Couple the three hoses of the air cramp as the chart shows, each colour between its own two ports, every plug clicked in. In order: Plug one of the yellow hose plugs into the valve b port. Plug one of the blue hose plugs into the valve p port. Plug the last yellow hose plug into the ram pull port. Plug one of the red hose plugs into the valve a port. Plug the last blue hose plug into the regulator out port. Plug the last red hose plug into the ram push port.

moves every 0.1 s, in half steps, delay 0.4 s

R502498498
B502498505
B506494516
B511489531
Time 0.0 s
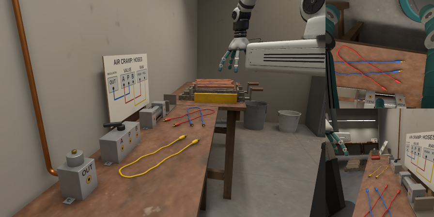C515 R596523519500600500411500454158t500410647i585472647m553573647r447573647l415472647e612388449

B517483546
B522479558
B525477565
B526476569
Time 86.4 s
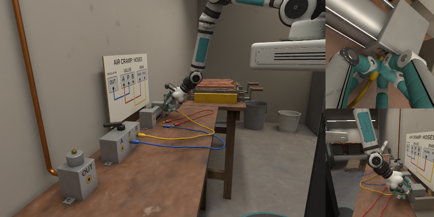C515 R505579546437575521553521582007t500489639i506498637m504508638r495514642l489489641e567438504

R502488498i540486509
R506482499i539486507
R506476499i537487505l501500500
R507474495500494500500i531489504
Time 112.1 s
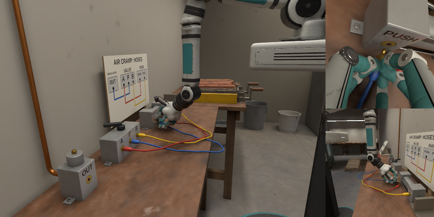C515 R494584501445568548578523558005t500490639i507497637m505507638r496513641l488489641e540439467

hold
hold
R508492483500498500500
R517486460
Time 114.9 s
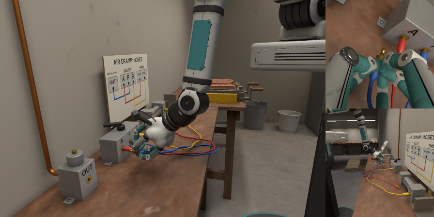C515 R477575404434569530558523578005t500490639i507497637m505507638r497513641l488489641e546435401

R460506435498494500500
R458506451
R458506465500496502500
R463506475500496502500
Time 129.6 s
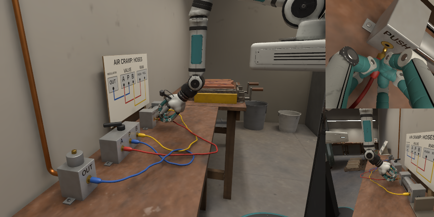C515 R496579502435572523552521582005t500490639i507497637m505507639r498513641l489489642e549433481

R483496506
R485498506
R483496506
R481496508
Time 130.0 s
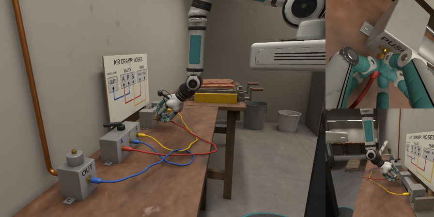C515 R494579503435573523553521582005t500490639i507497637m505507639r497513641l489489642e548433480

R477496509
R475496509
R479496508m484478476
hold
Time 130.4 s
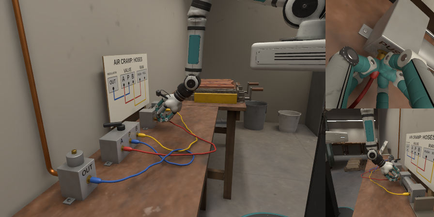C515 R493580503436573523553521582005t500490639i506497637m505507639r497513641l489489642e548434480

R491496505l530520470
R498496502
R504498498
R510498497
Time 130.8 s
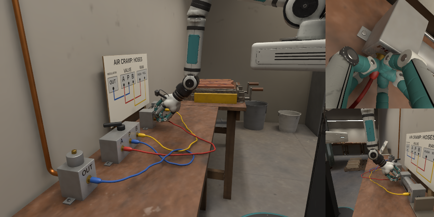C515 R491580504436573523553521582005t500490639i506497637m505507638r497513641l489489642e548434480

R510496497
hold
hold
R506498499t500516488i476508479m484478476r516472472l529519470
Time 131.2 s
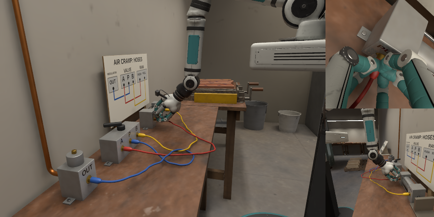C515 R492580503435572523552521582005t500490639i506497637m505507639r497513641l489489642e548434480

R502498500t500508494i486505488m490486486r510480482l521515480
Rt500491503i506499503m503504501r497498498l500507497
Rt500479507i523493509m513518507r487513505l483500504
R506498499t500479507i524493509m514519508r486514506l480499505
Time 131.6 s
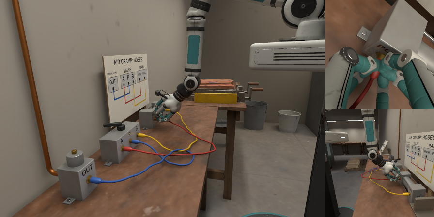C515 R492579503434572523552521583005t500490639i506497637m505507639r497513641l489489642e548434480

R510498497i523494508r487513505l480498505
R510494499i521494505r491505502l489500502
R512492499i519494505r496501501l496501501
R514488498i517495503r498499500l500501500
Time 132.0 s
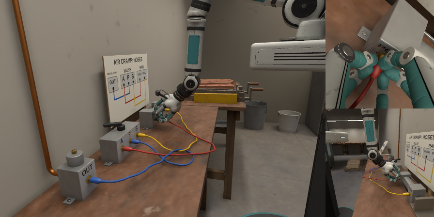C515 R493580503435572523553521582034t500473645i516494642m514519644r489522645l478490644e548434480

R517484496i512496502
R519476496l501500500
R517470496i499500500
R521462492i492502499
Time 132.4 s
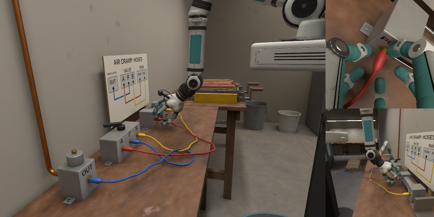C515 R495579502435572523552521582049t500467647i534489647m519526647r481527647l468490647e549432480

R527454493t500497500i493502499m501503500r499502500l498499500
R533450492t500494500i499500499m504505500r497505500l495498500
R538448488t500491500i505498499m505508500r495508500l492497500
R540446487t500490500i508497500m506508500r494508500l490497500
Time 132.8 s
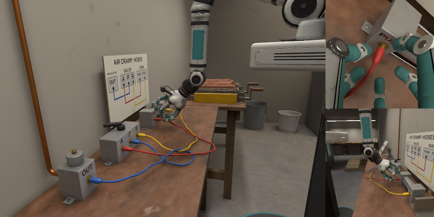C515 R499572501435572523552521582049t500467647i538488648m519526647r481526647l468490647e552426479

R540448489l493498500
R535454490i504499500
R531462492t500499500
R525472493
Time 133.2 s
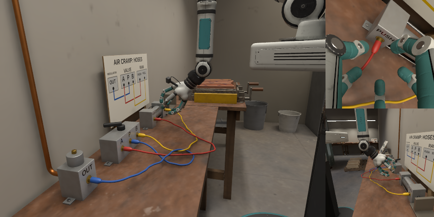C515 R506561499435572523552521582066t500458647i539487647m524533647r476533647l461487647e559415477

R519480494
R510490497
hold
hold
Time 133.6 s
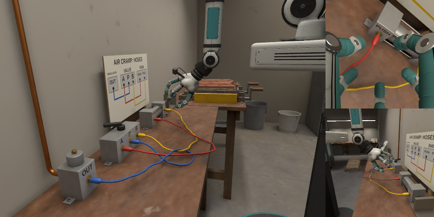C515 R513553497435572523552521582073t500455647i543486647m526536647r474536647l458486647e565407475

R504498500
hold
hold
R502498500
hold
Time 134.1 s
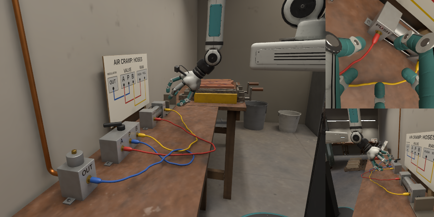C515 R514552496435572523552521582073t500455647i543486647m526536647r474536647l458486647e566406474

hold
hold
hold
hold
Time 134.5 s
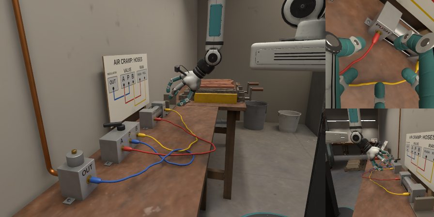C515 R514552496435572523552521582073t500455647i543486647m526536647r474536647l458486647e567406474

hold
hold
hold
hold
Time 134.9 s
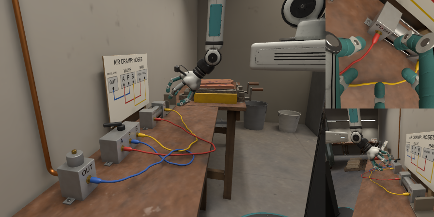C515 R514552496435572523552521582073t500455647i543486647m526536647r474536647l458486647e567406474

done
